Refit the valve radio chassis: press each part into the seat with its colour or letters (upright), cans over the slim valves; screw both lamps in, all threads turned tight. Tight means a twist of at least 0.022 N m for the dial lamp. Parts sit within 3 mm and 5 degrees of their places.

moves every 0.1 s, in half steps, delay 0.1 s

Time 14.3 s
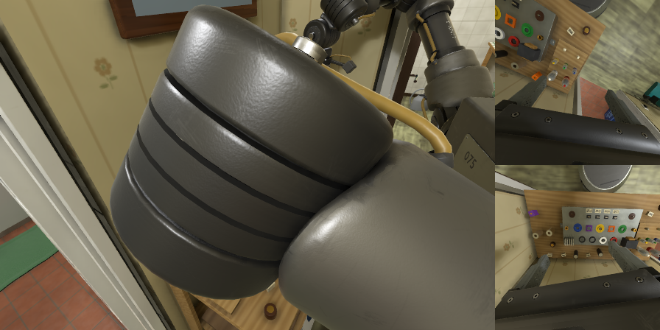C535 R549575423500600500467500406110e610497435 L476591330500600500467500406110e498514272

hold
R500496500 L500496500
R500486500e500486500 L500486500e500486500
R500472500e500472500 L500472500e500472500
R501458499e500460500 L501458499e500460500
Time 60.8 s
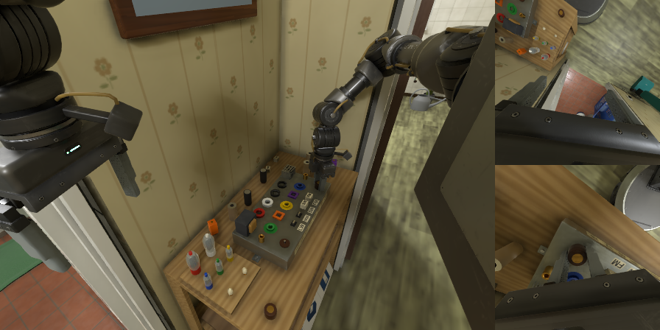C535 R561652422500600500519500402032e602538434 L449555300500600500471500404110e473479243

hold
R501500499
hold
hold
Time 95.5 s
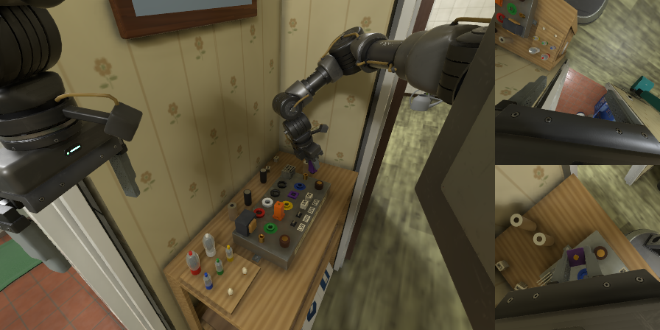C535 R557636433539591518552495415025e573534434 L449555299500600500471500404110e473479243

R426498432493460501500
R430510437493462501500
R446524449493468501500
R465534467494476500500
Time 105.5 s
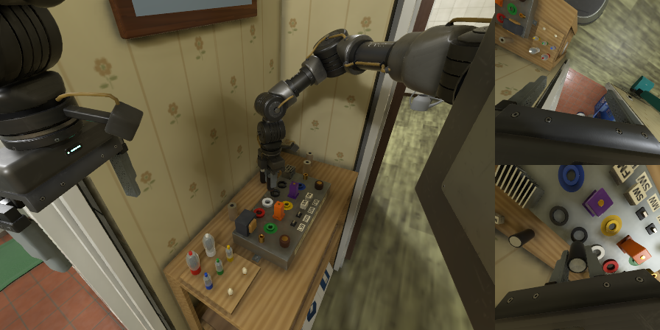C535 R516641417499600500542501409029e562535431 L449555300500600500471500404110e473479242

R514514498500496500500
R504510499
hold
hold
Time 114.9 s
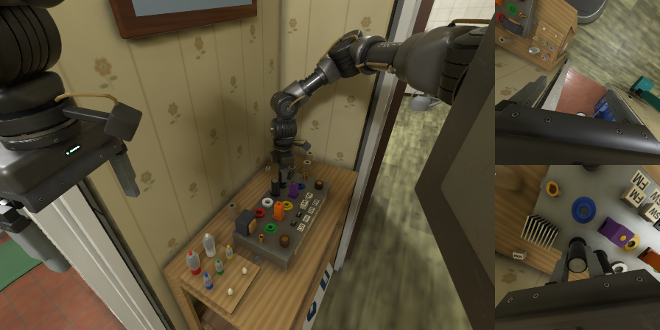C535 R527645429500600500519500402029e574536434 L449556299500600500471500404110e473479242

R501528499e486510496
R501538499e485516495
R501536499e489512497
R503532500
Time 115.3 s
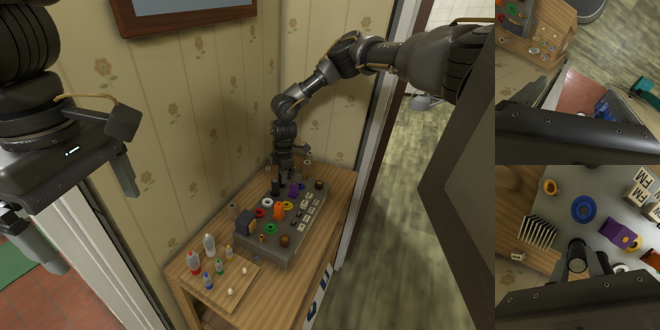C535 R527646429499600501519501402029e573537433 L449555299500600500471500404110e473479243

hold
hold
R503514500
R503498500
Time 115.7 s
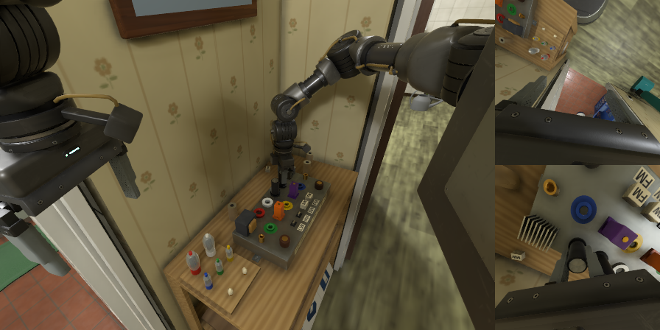C535 R526647429499600500519501402029e573537433 L449555298500600500471500404110e473479243

R503496500
R501494499500500500500
hold
hold
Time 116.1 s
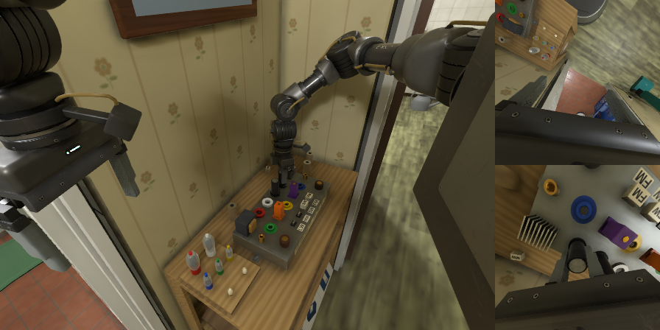C535 R526646429500600500519500402029e573537434 L449556300500600500471500404110e473479243

R501496499500500500510
R501496499500500500508
hold
hold
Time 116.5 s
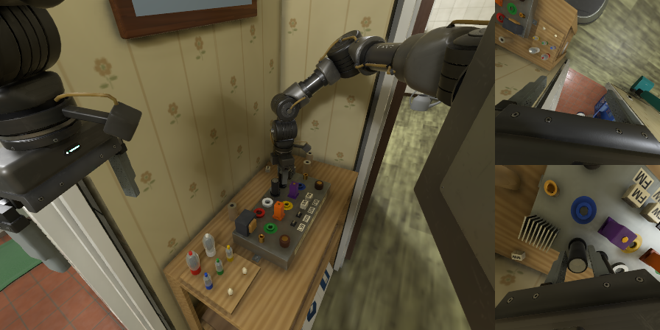C535 R527646429499600500519500402037e574537434 L449555300500600500471500404110e473479243

hold
hold
hold
hold
R500500500
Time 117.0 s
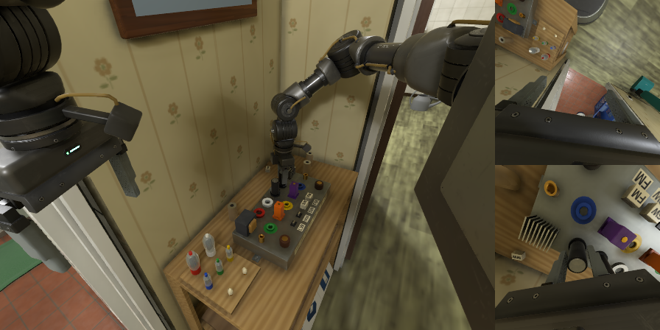C535 R527646429499600500519500402037e574536434 L449556300500600500471500404110e473479243

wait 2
R500478500
R500454500500498500500
R501436501500490497500
R502436509500476494503
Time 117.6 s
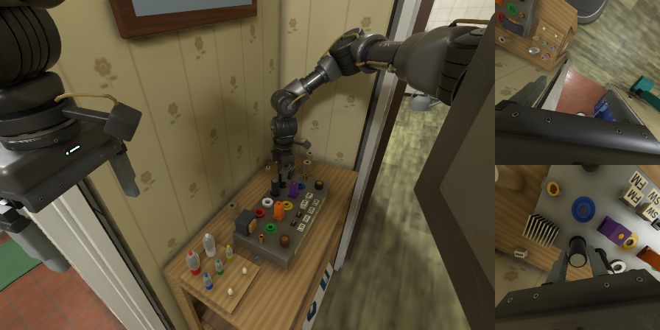C535 R527642429499600500519500402037e576534434 L449556300500600500471500404110e473479243

R504450531503458492500
R504472553505442488500
R505494568506434486500e475488496
R506510575508430488500e472492496
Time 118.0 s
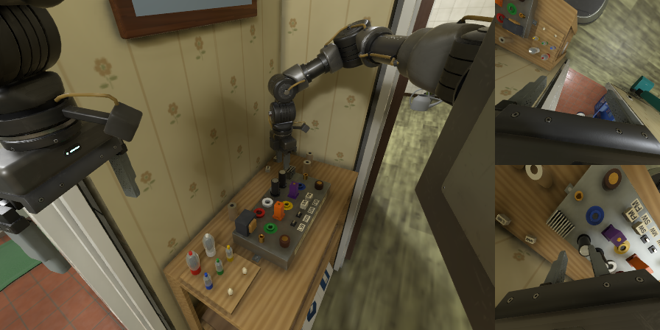C535 R528631435505600503546500411040e576530435 L449555299500600500471500404110e473479243

R506520578512428489500
R506524575513428491500
R503526575515428492500e497516497
R503528575514428495500e506524500
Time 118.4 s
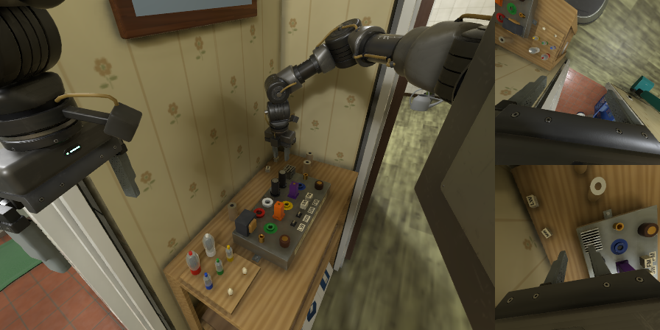C535 R528634451509599513583500445040e571530434 L449556299500600500471500404110e473479242

R503528575516428497500e515526502
R502528577517426498500
R500528575516426499500
R498528572515428502500e528522502
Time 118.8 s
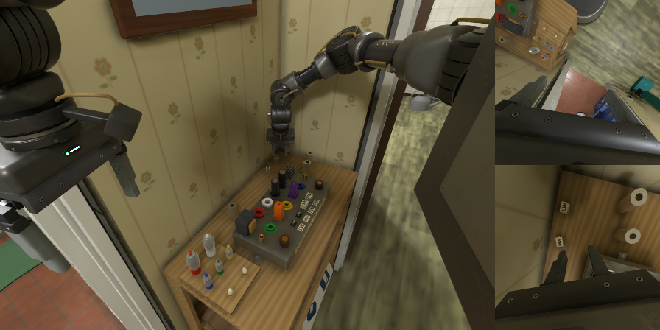C535 R529640464503597524599500487040e573534434 L449556299500600500471500404110e473479242

R498530569515428505500
R498532569514428506500
R495534563514430509500
R496534555512436511500
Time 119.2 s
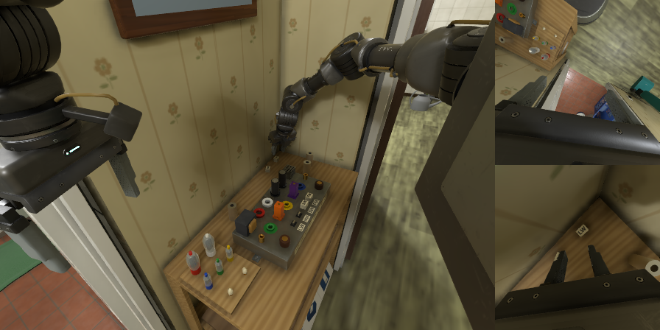C535 R528646480487594532592499539040e577539434 L449555299500600500471500404110e473479242

R496534541510446508500
R498530528507454507500
R496524514504468507500
R500516506503482506500
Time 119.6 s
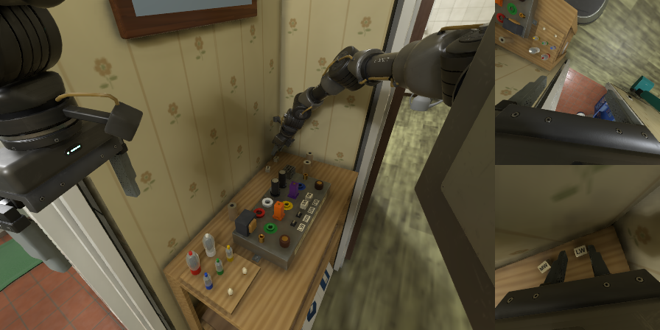C535 R527654491467590528565500576040e576547432 L449555300500600500471500404110e473479242

R499510501503492503500
R500504500501496501500
hold
hold
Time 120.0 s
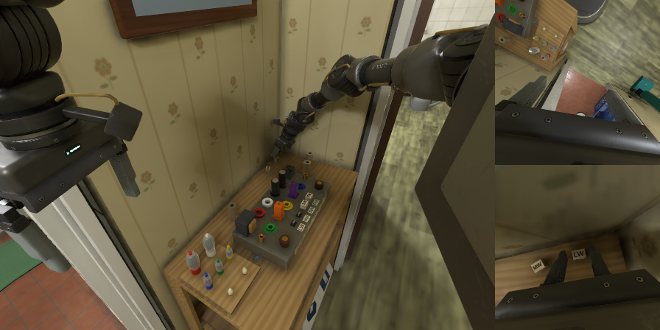C535 R527656492463589526557500582040e576551431 L449555299500600500471500404110e473479242

R501512499500504500500
R501526499500508500500
R501534499
R500530500
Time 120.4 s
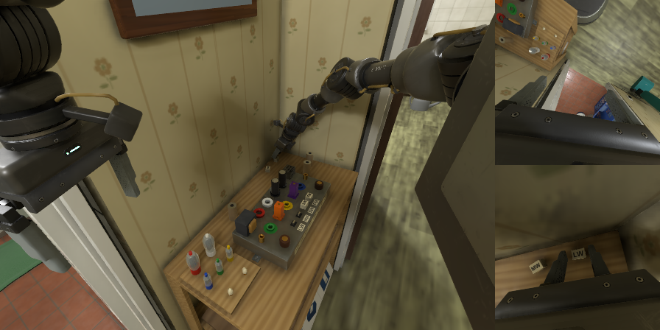C535 R528659492463589527559500580040e575554430 L449555299500600500471500404110e473479243

R500520500
R499510499
hold
hold
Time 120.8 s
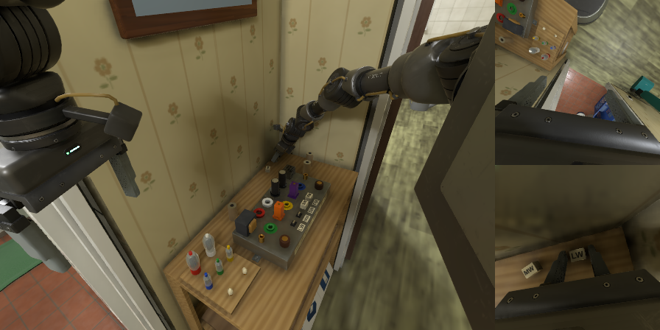C535 R527663492463589527560500580040e573559428 L449556300500600500471500404110e473479242

R500498500500500500460
hold
R500500500
hold
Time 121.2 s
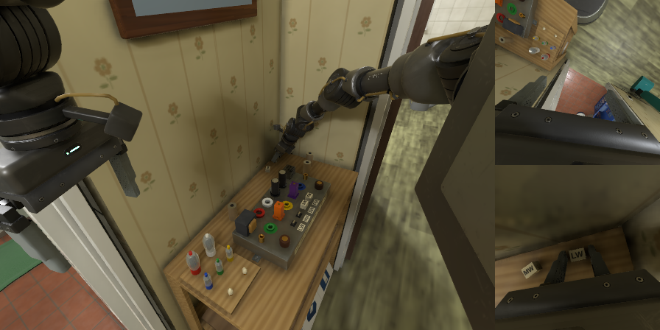C535 R527663492463589527560500580040e573559428 L449556299500600500471500404110e473479242

hold
hold
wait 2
R500474497
R500446494499500499500
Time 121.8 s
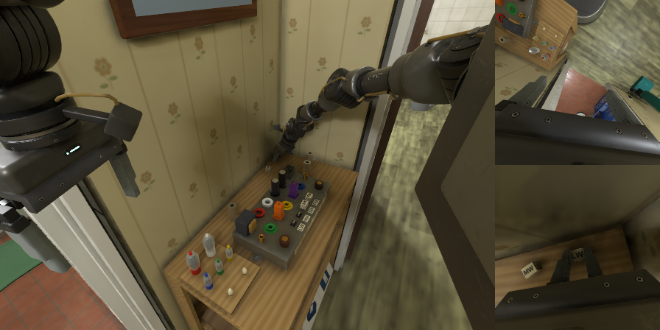C535 R527663492463589527560500580026e573559428 L449556299500600500471500404110e473479242

R502416485
R502402466496498498500e571408528
R502404439494498500500
R500416416494498500500
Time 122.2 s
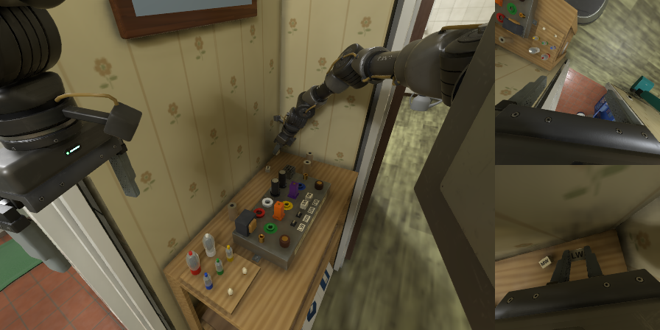C535 R528649488464589527560500580026e582543434 L449556300500600500471500404110e473479243

R500440398494498500500
R500460387
R499476382494498500500
R499484380
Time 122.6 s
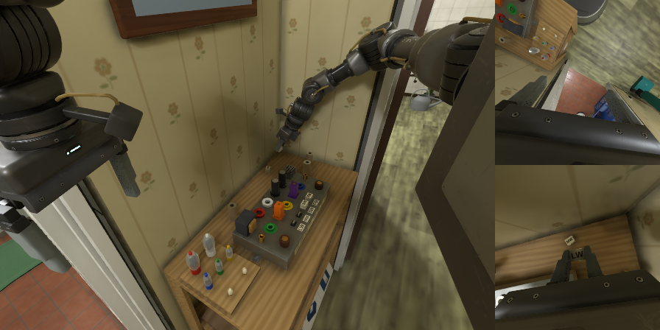C535 R528635469464590524559503580026e598533435 L449555299500600500471500404110e473479243

R501488381494498500500
R501488378
R501488378496500498500
R501488381495500497500
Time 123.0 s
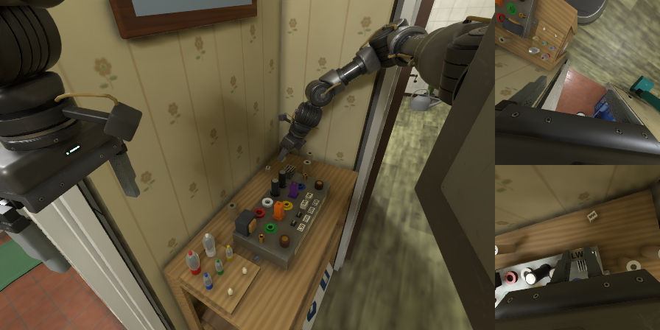C535 R528632447464591521558505581026e604531434 L449556299500600500471500404110e473479243

R499488380493498498500
R499488380e463502507
R502488380496498498500e443502505
R501488381496498498500
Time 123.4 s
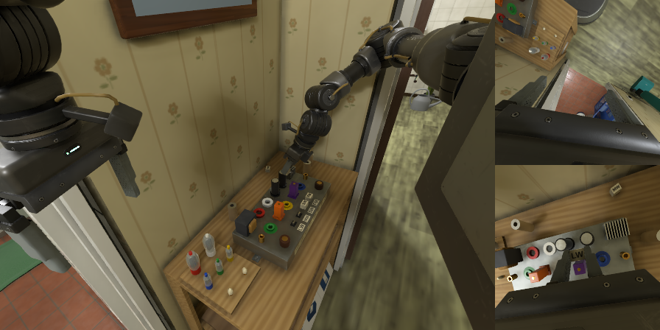C535 R528630418465592517558507581026e599532435 L449555299500600500471500404110e473479243

R501498381496498498500
R499510382496498498500
R498536397494500500500
R499558415
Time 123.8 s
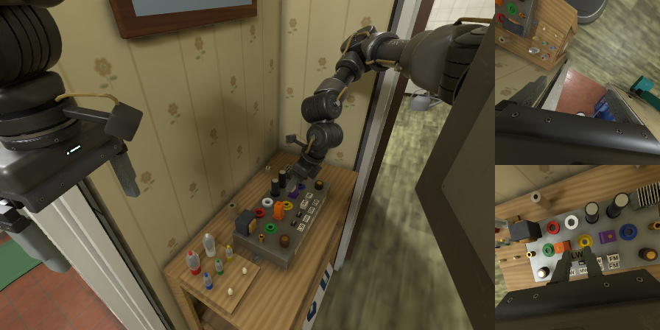C535 R529628397465592515557508582026e580535435 L449555299500600500471500404110e473479243

R502570445497500500500e447558480
R503566470497498500500
R502550490
R502530496
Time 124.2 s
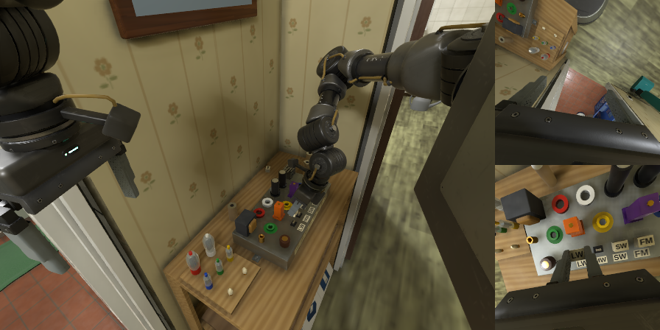C535 R529642381465593513557510582026e567547430 L449556299500600500471500404110e473479243

R500514500
hold
hold
hold
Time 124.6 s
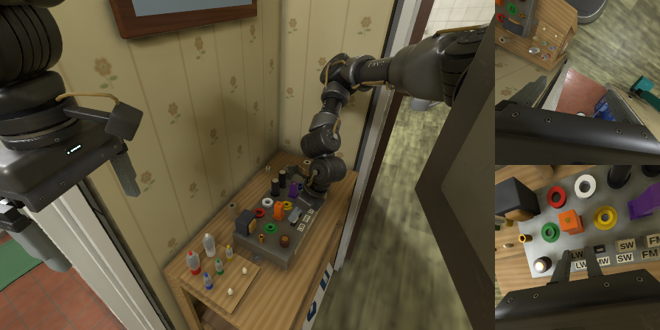C535 R529646380465593512556511582026e569550430 L449555299500600500471500404110e473479243

R500506500
R500512500
R500510500
R500504500
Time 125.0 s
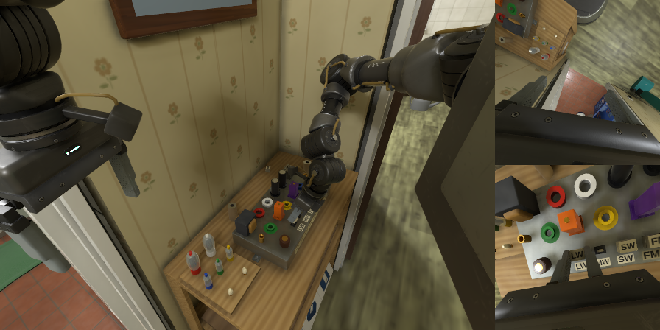C535 R529648380465593512557511582026e570551430 L449555299500600500471500404110e473479242

R500502497
R503502495
R500502492
R499504490
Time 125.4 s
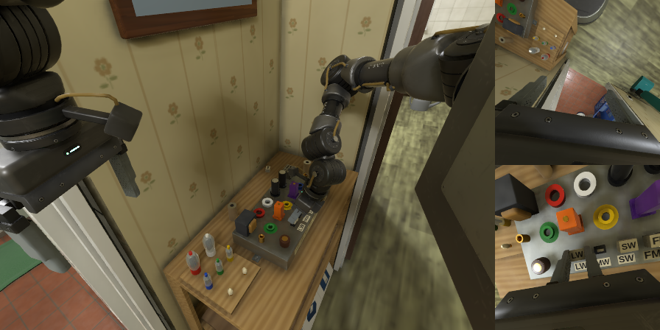C535 R529648380465593512557511582026e570552430 L449555299500600500471500404110e473479243

R498504491507500499500
R499502493515500502500
R500502494520500504500
R500502497517500504500
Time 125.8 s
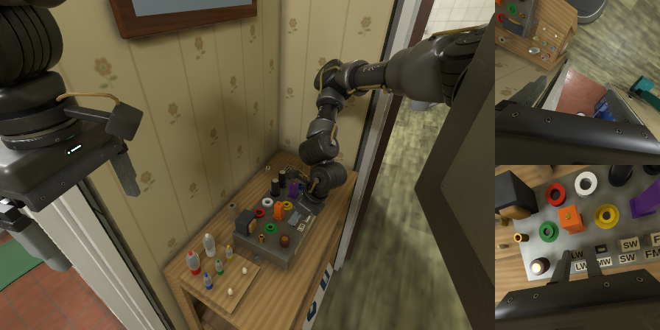C535 R529649379464592518557506582026e563554427 L449556300500600500471500404110e473479243

R501504499510498502500
R500508500
hold
hold
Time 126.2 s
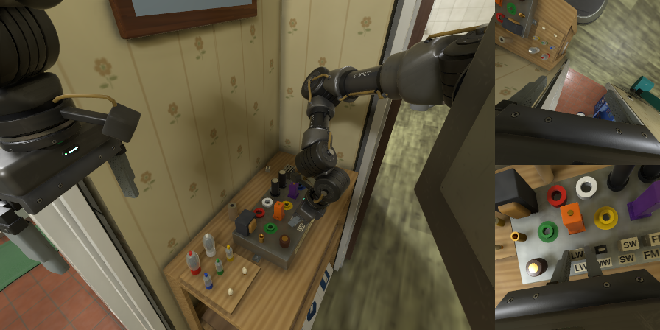C535 R529650379463589525556500583026e555557423 L449556299500600500471500404110e473479243

R500502500500500500500
hold
hold
R501510499
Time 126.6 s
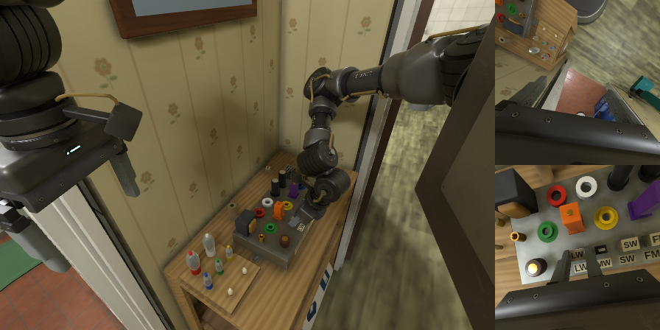C535 R529650379462589526556500583026e556557424 L449555299500600500471500404110e473479243

R500518500
R500528500
R500536500
hold
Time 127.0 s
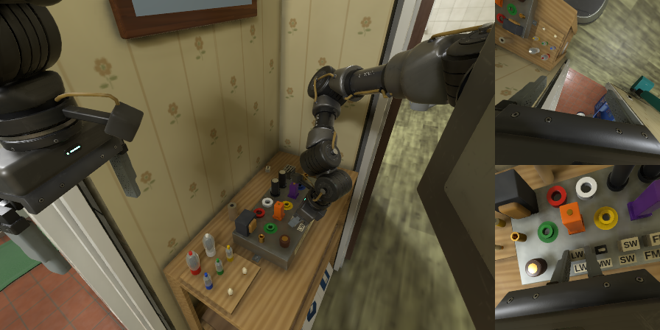C535 R529650379461588526556500583026e559557425 L449555299500600500471500404110e473479243

R500536500
hold
hold
R501514499
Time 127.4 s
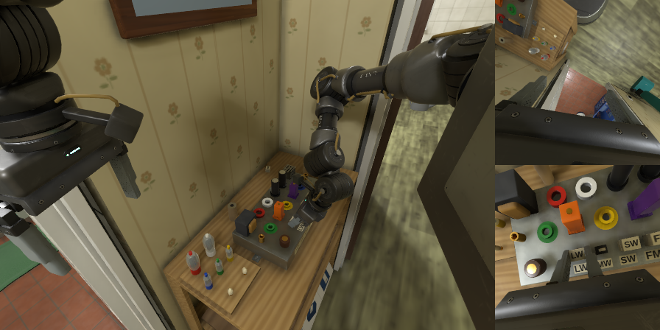C535 R529651379460587527556500583026e561558425 L449555299500600500471500404110e473479242

R500500500
R500496500e474502486
Re488500492
hold
